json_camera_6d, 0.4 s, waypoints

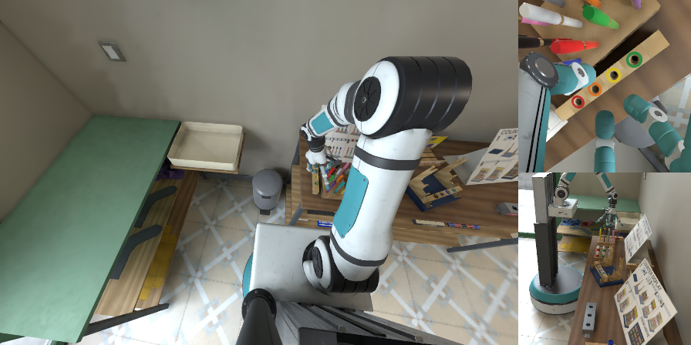R 292 -22 835, 37 55 75, -90 1 44, 35, tips 0 -26 147, 111 -36 131, 15 21 147, -15 21 147, -111 -36 131. Base. Camera 844, 0 -51 -86
{"arm": {"position": [0.292, -0.022, 0.835], "rotation": [-0.228, 0.838, -0.495, -0.900, 0.013, 0.436], "gripper": 0.035, "thumb": [0.000, -0.026, 0.147], "index": [0.111, -0.036, 0.131], "middle": [0.015, 0.021, 0.147], "ring": [-0.015, 0.021, 0.147], "little": [-0.111, -0.036, 0.131]}, "base": [0.000, 0.000, 0.000]}

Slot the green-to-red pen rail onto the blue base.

{"arm": {"position": [0.292, 0.040, 0.922], "rotation": [-0.140, 0.850, -0.508, -0.914, 0.087, 0.397], "gripper": 0.035, "thumb": [0.000, -0.026, 0.147], "index": [0.114, -0.037, 0.128], "middle": [0.015, 0.021, 0.147], "ring": [-0.015, 0.021, 0.147], "little": [-0.114, -0.037, 0.128]}, "base": [0.000, 0.000, 0.000]}
